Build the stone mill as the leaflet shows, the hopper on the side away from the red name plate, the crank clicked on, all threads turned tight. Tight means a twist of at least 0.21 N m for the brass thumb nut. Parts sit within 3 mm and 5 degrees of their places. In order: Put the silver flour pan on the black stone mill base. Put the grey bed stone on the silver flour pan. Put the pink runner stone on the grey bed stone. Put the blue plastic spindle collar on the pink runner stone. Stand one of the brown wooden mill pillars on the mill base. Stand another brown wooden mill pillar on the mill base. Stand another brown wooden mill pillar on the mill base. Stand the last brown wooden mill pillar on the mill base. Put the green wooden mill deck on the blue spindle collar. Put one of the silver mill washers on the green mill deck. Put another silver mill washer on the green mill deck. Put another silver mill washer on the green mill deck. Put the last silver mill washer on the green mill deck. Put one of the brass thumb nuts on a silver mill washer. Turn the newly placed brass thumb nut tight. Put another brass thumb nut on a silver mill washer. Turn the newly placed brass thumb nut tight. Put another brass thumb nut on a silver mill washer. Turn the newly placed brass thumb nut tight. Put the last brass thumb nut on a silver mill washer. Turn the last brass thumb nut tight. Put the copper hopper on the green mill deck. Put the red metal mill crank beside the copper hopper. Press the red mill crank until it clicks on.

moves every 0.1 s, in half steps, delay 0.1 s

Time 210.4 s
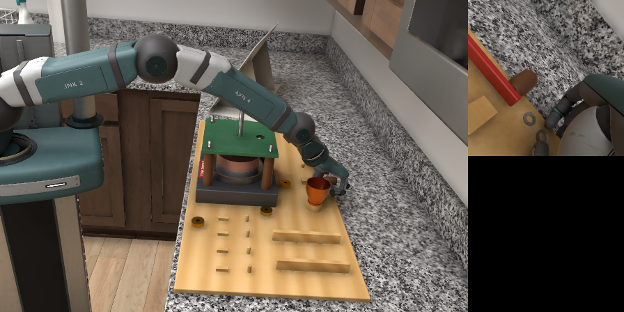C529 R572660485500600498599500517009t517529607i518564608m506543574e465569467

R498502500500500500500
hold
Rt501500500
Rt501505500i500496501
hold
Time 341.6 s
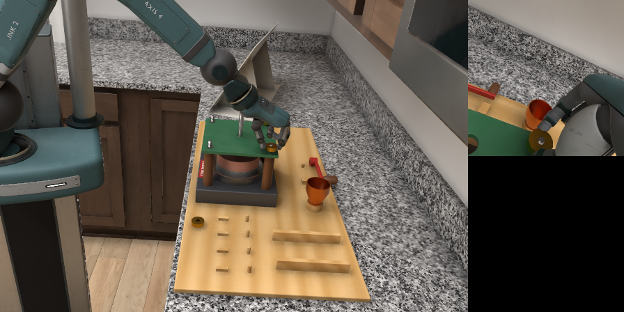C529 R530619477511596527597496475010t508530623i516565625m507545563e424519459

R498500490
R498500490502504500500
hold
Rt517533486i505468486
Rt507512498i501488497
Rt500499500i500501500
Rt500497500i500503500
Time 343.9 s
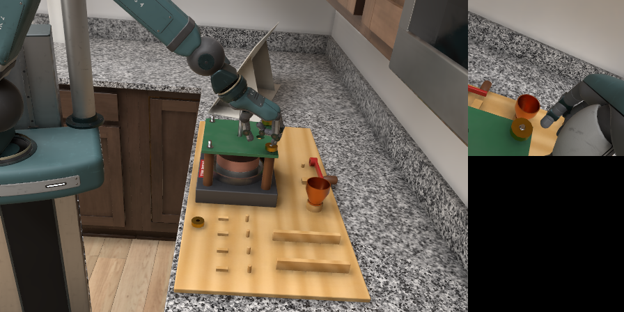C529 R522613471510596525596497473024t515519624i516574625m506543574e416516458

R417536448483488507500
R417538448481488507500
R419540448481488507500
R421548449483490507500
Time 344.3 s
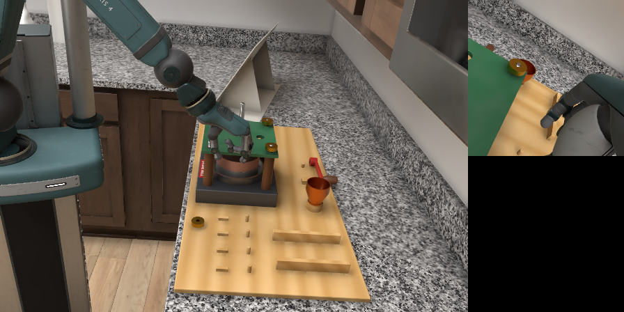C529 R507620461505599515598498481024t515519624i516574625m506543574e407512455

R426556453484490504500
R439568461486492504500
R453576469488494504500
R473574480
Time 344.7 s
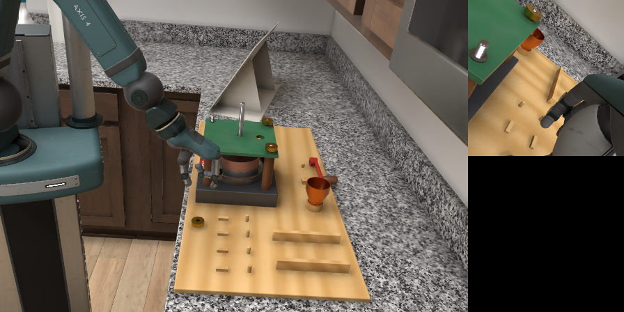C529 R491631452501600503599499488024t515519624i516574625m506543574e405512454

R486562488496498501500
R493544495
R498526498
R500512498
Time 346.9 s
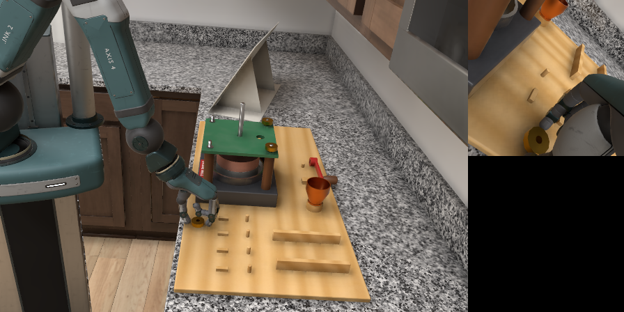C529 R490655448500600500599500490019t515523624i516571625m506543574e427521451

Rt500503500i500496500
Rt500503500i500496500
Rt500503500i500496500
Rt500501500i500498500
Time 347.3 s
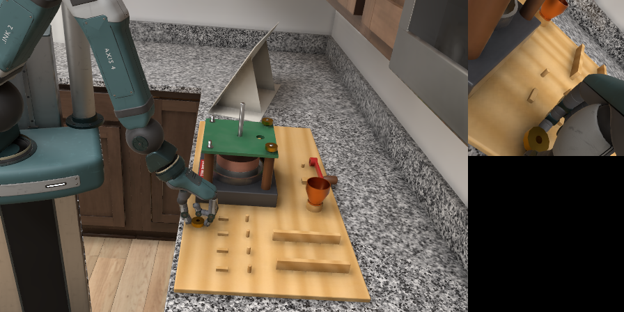C529 R490655448500600500599500490014t515526624i515567625m506543574e427521451

Rt500503499i501496499
Rt500508498i501492498m500500497
Rt501511497i502489497
Ri501490497m500500497
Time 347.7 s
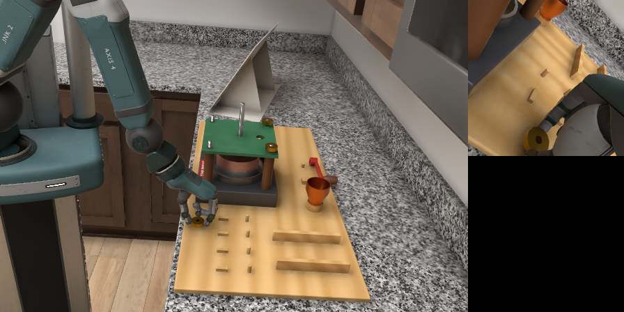C529 R490655448500600500599500490013t515527624i515565625m506543572e427521451

Rt501511498i501489497m500500497
Rm500500497
Rm500500497
Rm500500497
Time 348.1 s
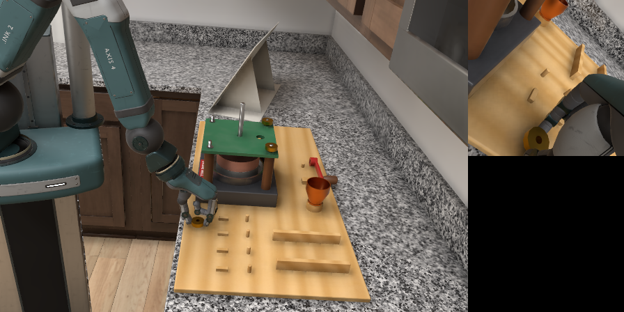C529 R490655448500600500599500490012t515527624i515565625m506544569e427521451

R498494500
R498482500m500500497
R500460502
R501436506
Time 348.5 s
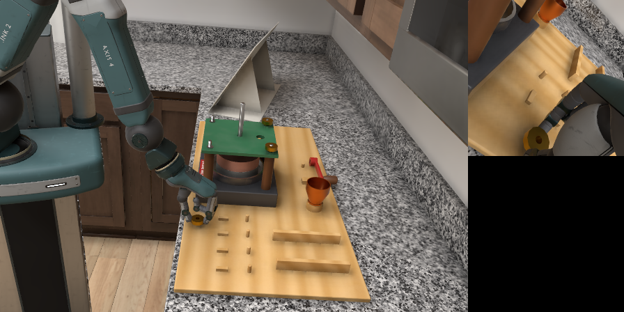C529 R490652448500600500599500490012t515527624i515565625m506544565e426520451

R502414514500496500500m500501498
R504400526500492500500
R506396540500490500500
R506398552500486500500
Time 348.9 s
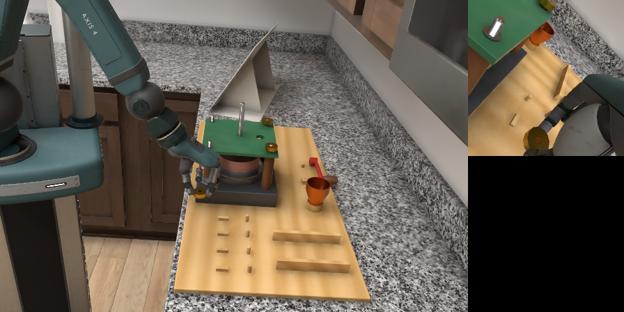C529 R491634452500600500600500494013t515527624i515565625m506544563e410513454

R509404561500484500500
R511408569500482500500
R511416571500482500500
R510428567500484500500
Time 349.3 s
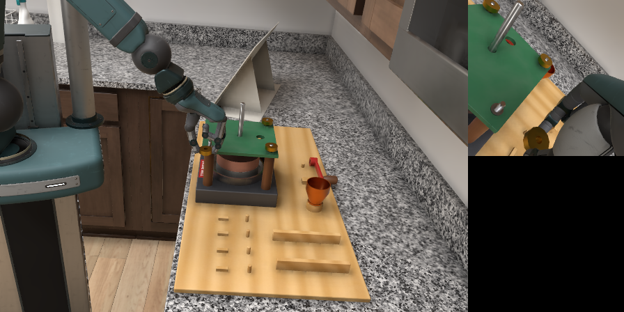C529 R493614465500600500600500506013t515527624i515565625m506545563e394510456

R509456559502486500500
R508492549502488500500
R505518534
R503526518500496500500
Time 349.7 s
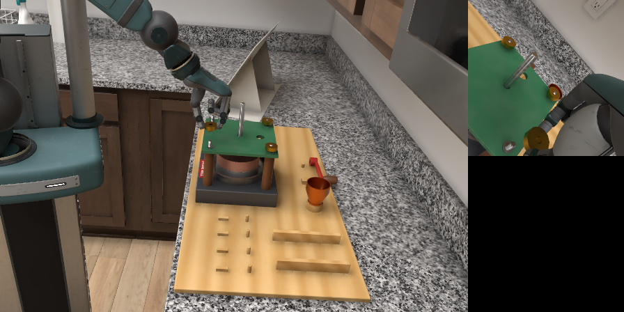C529 R494607475500600500599500514013t515527624i515565625m506545563e391510456

R499520508
hold
hold
hold
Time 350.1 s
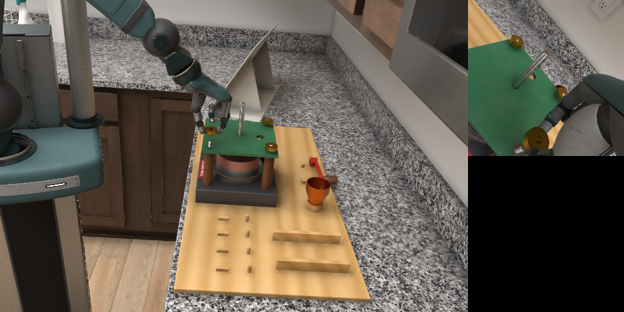C529 R495611477500600500599500516013t515527624i515565625m506545563e394510457

R498508500
R498516500502502500500
R498518500
R498518500
R500514500
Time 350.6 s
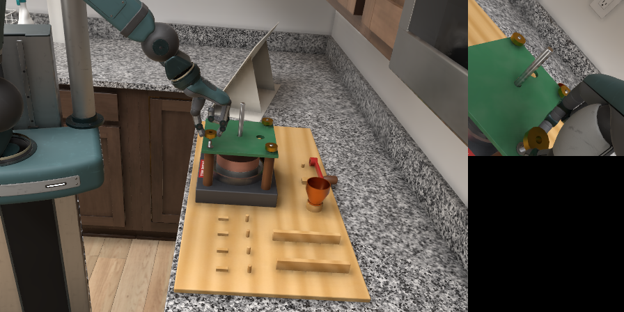C529 R495613477500600501599500515013t515527624i515565625m506545563e395510457

R500510500
hold
hold
R500500500
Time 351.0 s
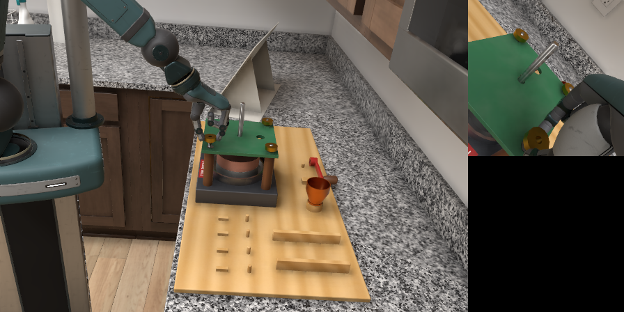C529 R495616477500600501599500515013t515527624i515565625m506545563e397510457

hold
hold
Rt500511497
R498502500
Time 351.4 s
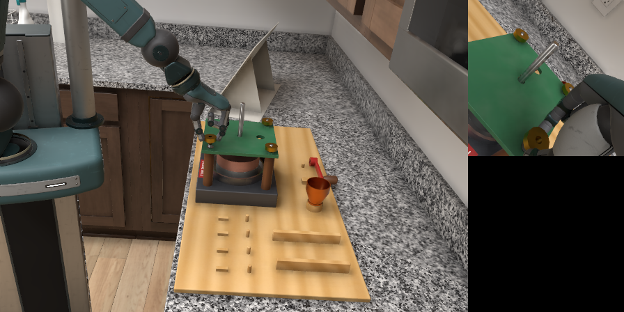C529 R495616477500600501599500515013t515527624i515565625m506545563e397510457

R498506500
R500508500
R500508498
R500506498
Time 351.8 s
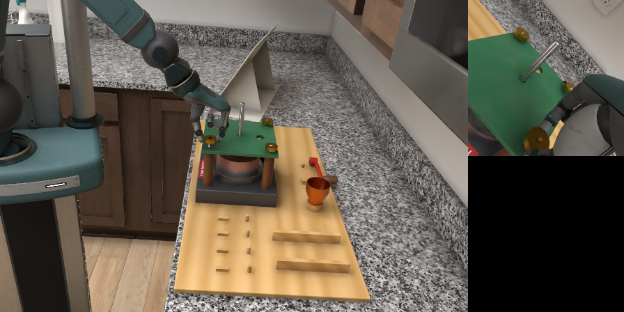C529 R495616477500600501599499515012t515527624i515565625m506545563e397510457

R498504500
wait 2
Rt500508498i501492498
Rt500503499i500497499
Rt500499500i500501500
Rt500497500i500503500
Rt500496500i500503500
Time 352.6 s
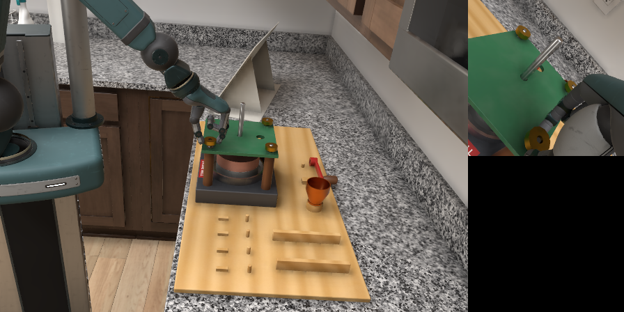C529 R494617477500600501599500515014t514527624i515567625m506545563e398511457

hold
Ri500502500m500500502
Rm500499506
Rm500498507
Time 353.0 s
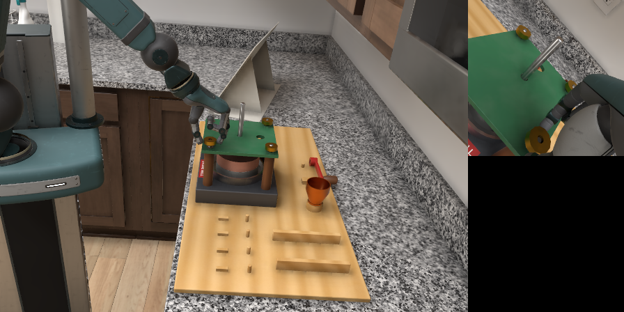C529 R494618477500600501599500515019t514523624i515570625m506544564e398511458

Rm500499507
Rm500500505
R500496500
R500494498498498500500m500500502
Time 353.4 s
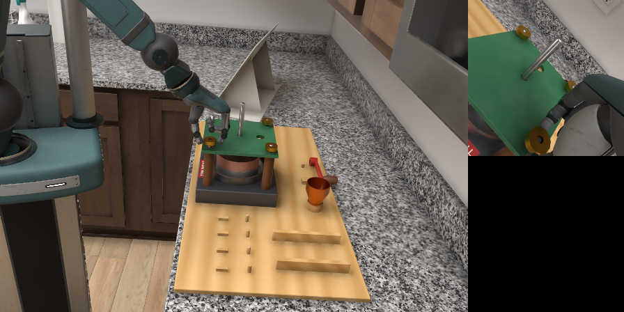C529 R494618477500600501599500515019t514523624i515571625m507543572e398511458

R493496497m500501502
R485500492500500500500
R481502470500508500500
R489500453500512500500t501499501
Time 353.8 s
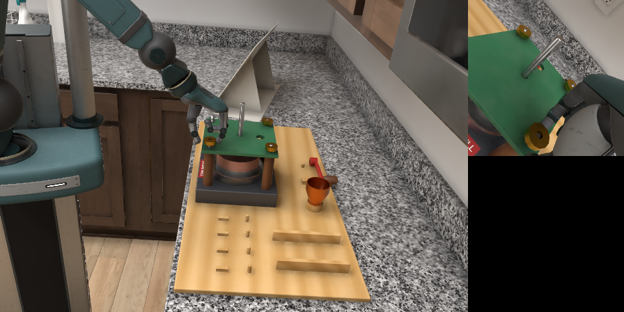C529 R493617476501600500599500516020t514523624i515574626m507544574e396510457

R525500466500510500500
R560500497500502500500
R541502528500494502500
R497502549500488500500
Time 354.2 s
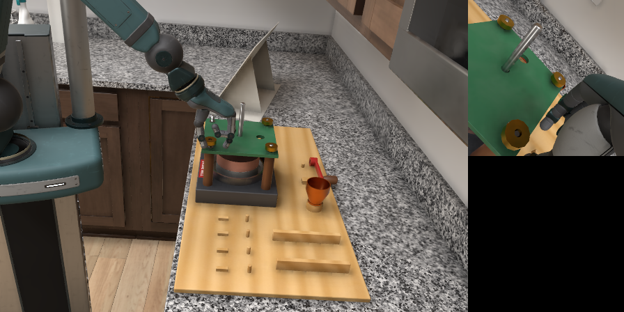C529 R498617471500600500599500511020t515522625i515571625m507544574e400511457

R483496561500484498500
R494498564500484498500t507502500
R476500540500490500500t507505499
R444502505t505507499
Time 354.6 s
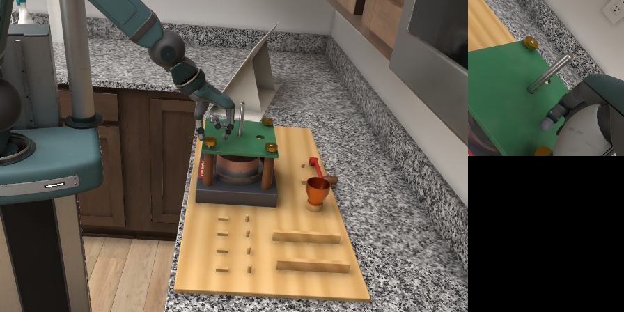C529 R497617482500600499598500521025t513517625i515571625m507544574e401511459

R457498470502506500500t501502500
R498498450502514500500t499500500
R515502441500516502500
R506504432500516502500
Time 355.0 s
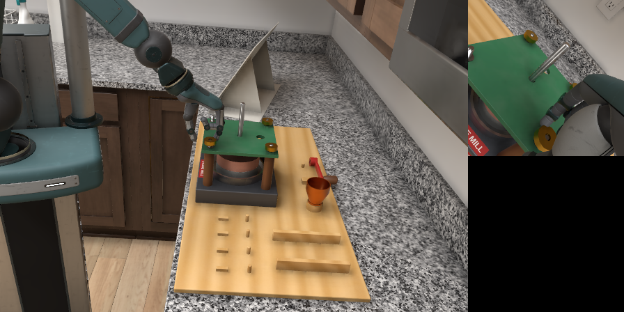C529 R491617479501600500598499518021t517523624i516575626m507544574e395510457

R523500454500510500500
R557498491
R543502530498494500500
R499502549500488500500
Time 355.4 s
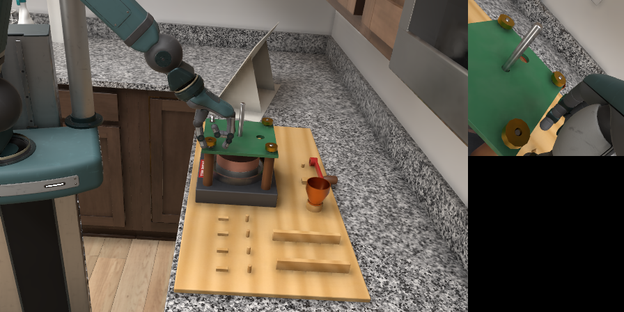C529 R499617472500600500599500511020t516523624i515571625m507544574e400511457

R483496559500484498500
R494498564500486498500
R476502540500490500500t507505500
R444500505t505506500
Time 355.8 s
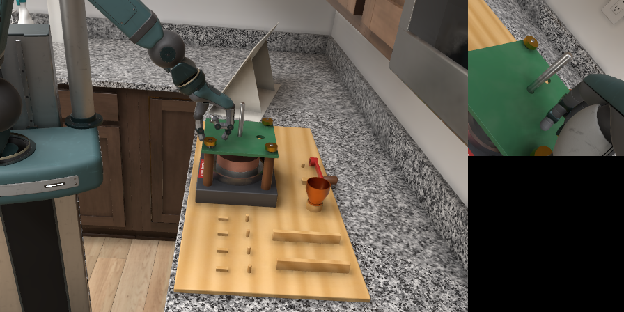C529 R497617482500600500598500520025t513518625i515571625m507544574e401511459

R457496470502506500500t501502500
R499498452502514500500t499500500
R515504441500516502500
R506504432500516502500
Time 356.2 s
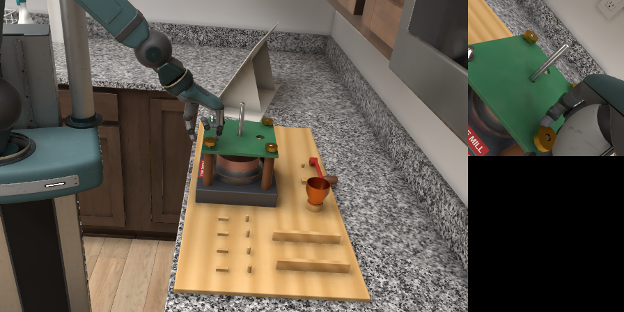C529 R492617478501600500599499516021t516523624i516574626m507544574e395510457

R523500454500510500500
R557498491
R543504530498494500500
R499502549500488500500
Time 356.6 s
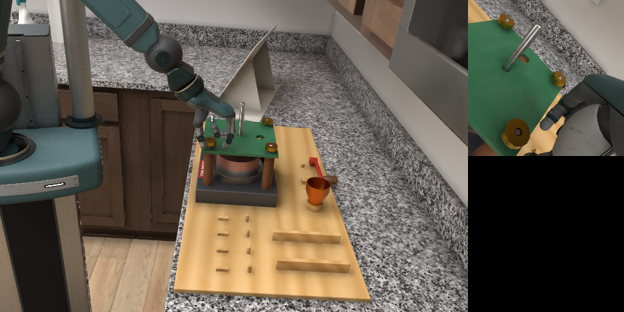C529 R499617472500600500599500511020t516523624i515571625m507544574e400511457

R483496559500484498500
R494498564500486498500t507502500
R476502540500490500500t507505500
R444500505t505506500
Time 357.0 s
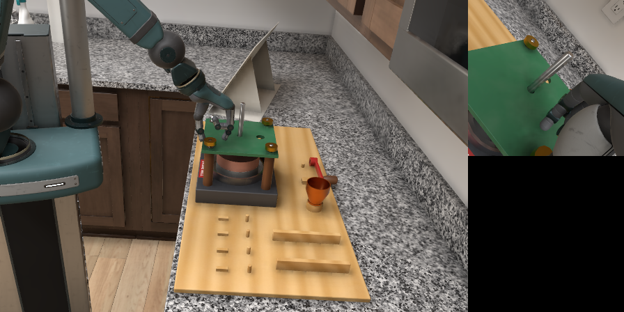C529 R497618483500600500598500521023t514520624i515571625m507544574e401511459

R457496470502506500500t500502500
R499498452502514500500t499500500
R515504441500516502500
R506504432500516502500
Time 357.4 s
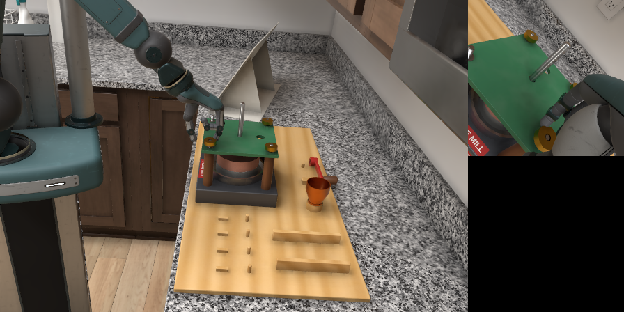C529 R492617478501600500599499516021t516523624i516574626m507544574e395510457

R523498454500510500500
R559498489
R559504505
hold
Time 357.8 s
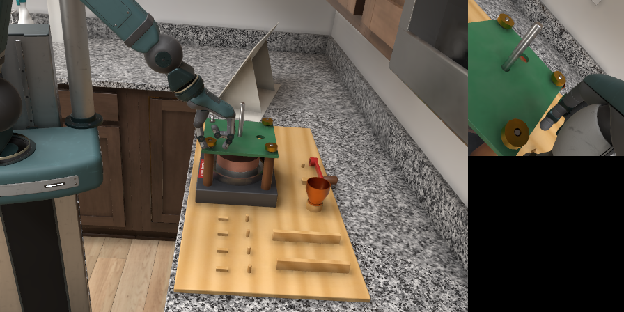C529 R497617471500600500599500510020t516523624i515571625m507544574e400511457

hold
hold
R488500524500494500500
R475502548500488500500
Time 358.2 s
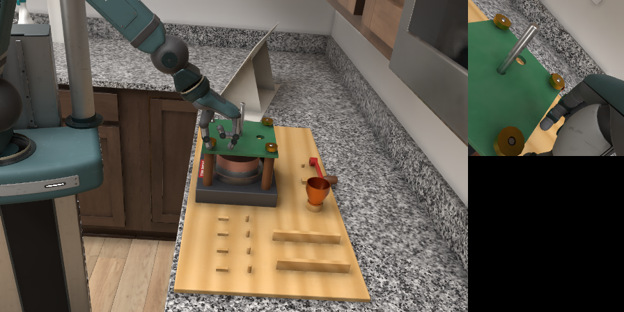C529 R500617471500600500599500510020t516523624i515571625m507544574e403511457

R481498564500484500500
R494498566500484500500
R474502540500490500500t507505500
R444502505t504507499
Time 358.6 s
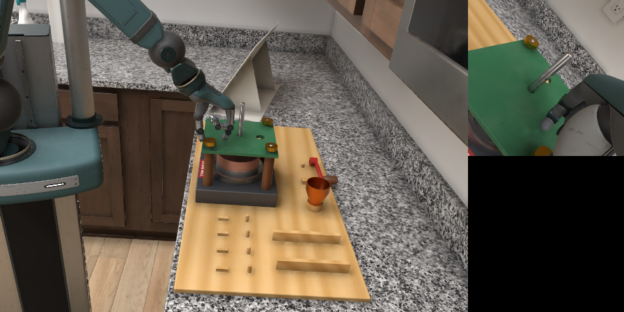C529 R497618483500600499598500521023t514519625i515571625m507544574e401511459

R459498472502506500500t501502500
R501498451500514500500t499500500
R515502441500516502500
R506502432500516502500
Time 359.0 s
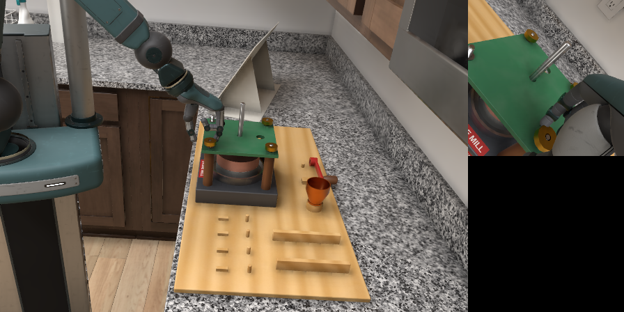C529 R492618478500600500599500516021t516523624i516574626m507544574e396510457

R523498454500512500500
R557498491500502500500
R543504530498494500500
R501504548500488500500
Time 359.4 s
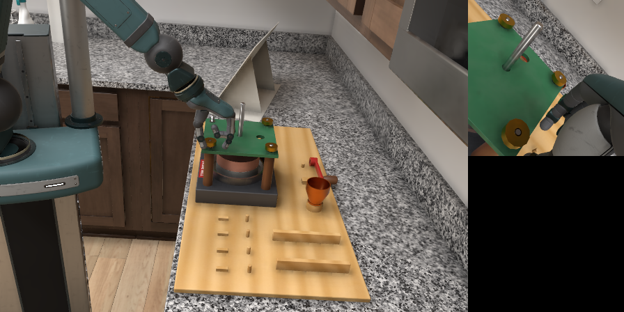C529 R499618472500600500599500511020t515523624i515571625m507544574e400511457

R483496559500484498500
R492498564500484498500t507502500
R476500542500490500500t508505500
R444500505t505507499
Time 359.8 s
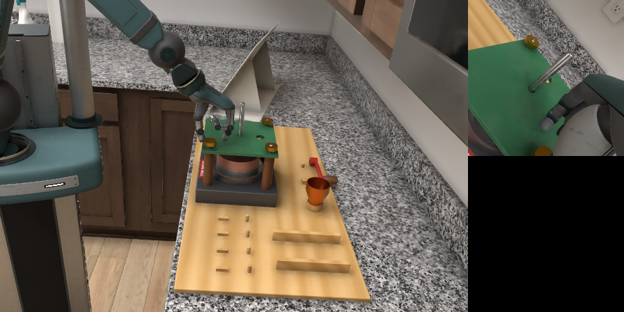C529 R497618482500600499598500521025t513517625i515571625m507544574e402511459

R457498470502506500500t501502500
R498498450502514500500t499500500
R515504441500516502500
R506504432500516502500
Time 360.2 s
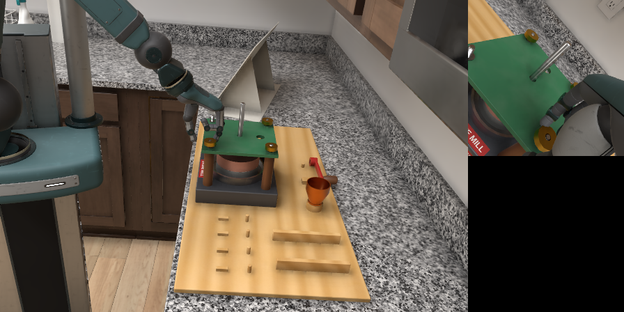C529 R492618478500600500599500516021t516523624i516575626m507544574e396510457

R523500454500510500500
R557498491
R543502530498494500500
R501502548500488500500
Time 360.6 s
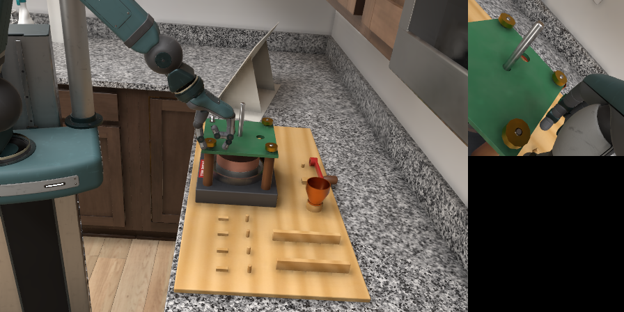C529 R499618472500600500599500511020t516523624i515571625m507544574e400511457

R483496559500484498500
R492498564500486498500
R476500540500490500500t507505500
R444500505t505507500
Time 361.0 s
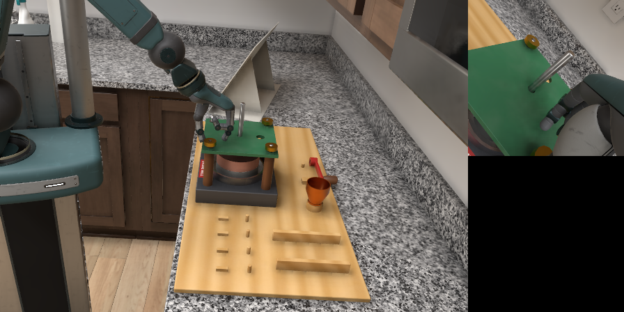C529 R497618483500600500598500521023t514520625i515571625m507544574e402511459

R457498470502506500500t501502500
R499498452502514500500t499500500
R515502441500516502500
R506504432500516502500
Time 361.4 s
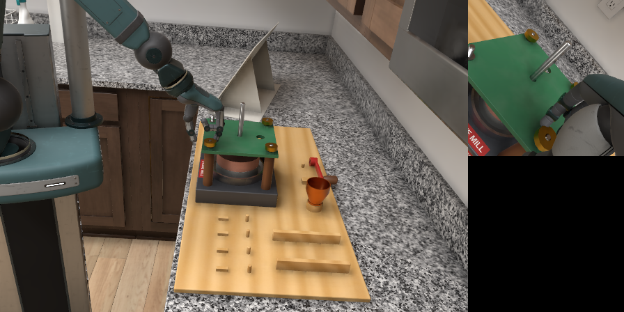C529 R492618478500600500599500516021t516523625i516574626m507544574e396510457

R523500454500510500500
R557498491
R543502530498494500500
R499502549500488500500
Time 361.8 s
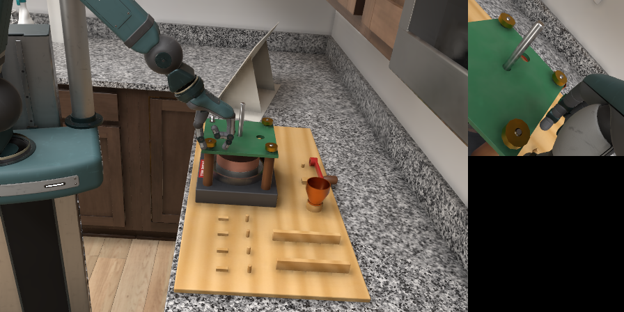C529 R499618472500600500599500511020t516523624i515571625m507544574e400511457

R483496559500484498500
R494496564500486498500t507502500
R476500540500490500500t507505500
R444500505t505507499
